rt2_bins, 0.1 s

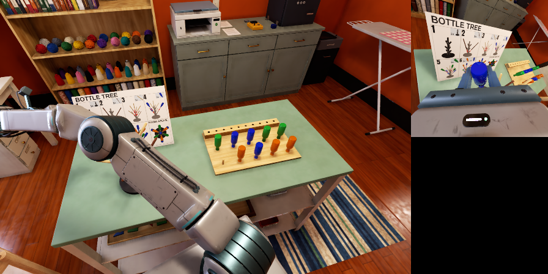R 720 260 306, 47 -68 -56, -45 -74 51, 33. Base. Head -28 46. Camera -21 113 788, 62 -33 -71, -47 -88 0

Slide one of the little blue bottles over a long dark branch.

0 127 127 122 127 129 130 201 128 128 128 128 128
